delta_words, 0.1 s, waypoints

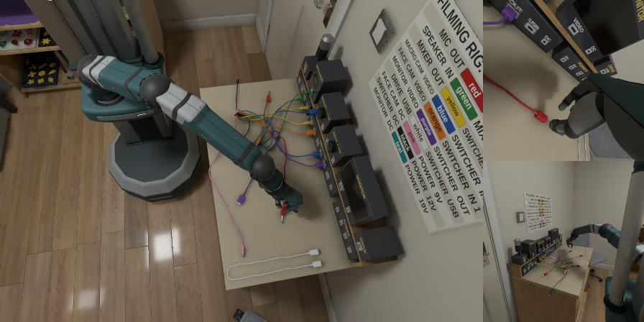R 183 933 214, -7 97 -23, 96 0 -27, 12, tips 16 28 124, 16 65 125, 6 44 74. Base. Camera 996, 3 92 38, 100 -4 0

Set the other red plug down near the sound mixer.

R right 2 down 38 away 7 tipaway 0 close 1t500501500i500499500m500499500
